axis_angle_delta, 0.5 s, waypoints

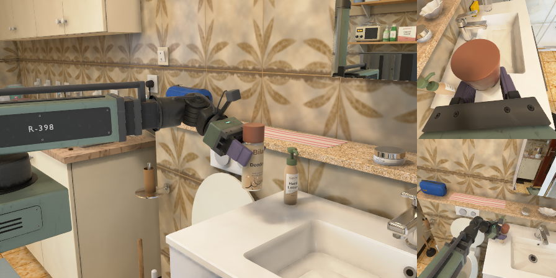R 513 -264 1055, 18 -87 -47, -98 -20 0, 46. Base. Camera -111 -835 1287, 64 73 -23, 75 -66 -1

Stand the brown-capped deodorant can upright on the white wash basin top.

position: -0.1 0.0 -5.6; rotation: -0.98 -0.22 -0.03 0.8; gripper: 3.6
base: 0.0 0.0 0.0
